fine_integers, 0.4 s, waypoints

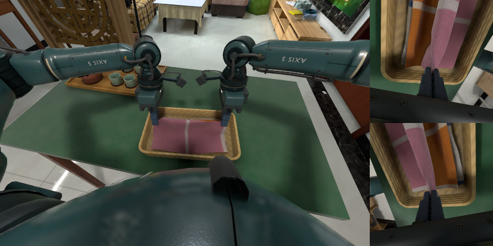R 424 -45 77, -21 -4 -98, 97 13 -21, 3. L 389 176 67, -23 -3 -97, -96 -14 23, 3. Base. Head 12 52. Camera 103 16 454, 60 13 -79, 21 -98 0
42355,-4494,7668,-19717,-22579,2578,267,38913,17592,6732,22354,-19431,-2327,343,0,0,0,2102,9073

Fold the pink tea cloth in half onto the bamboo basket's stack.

44311,-4076,5668,-19330,-22203,3295,467,40478,17926,5132,21905,-19061,-2857,454,-3,-10,1,2063,9056
